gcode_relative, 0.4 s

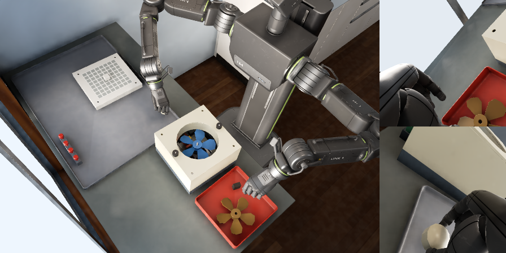R 444 -178 39, -1 0 -100, 34 94 0, 16, tips 12 18 104, 13 58 105, 6 37 56, -8 33 51, -18 33 46. L 503 328 207, 0 0 -100, -97 25 0, 24, tips 12 -14 104, 12 -65 105, 6 -37 62, -8 -34 55, -18 -33 50. Base. Camera 920 417 1138, -39 -36 -85, -73 68 5

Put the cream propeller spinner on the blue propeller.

T1 G91 G1 X8.8 Y53.2 Z76.0 A-0.1 B-0.1 C13.5 S1.6
T1 M100 (middle) 0.0 0.0 -1.6
T1 M100 (ring) 0.1 0.3 -2.5
T1 M100 (little) -0.3 0.1 -1.2
T2 G91 G1 X0.0 Y0.0 Z0.0 A0.0 B0.0 C0.0 S24.5
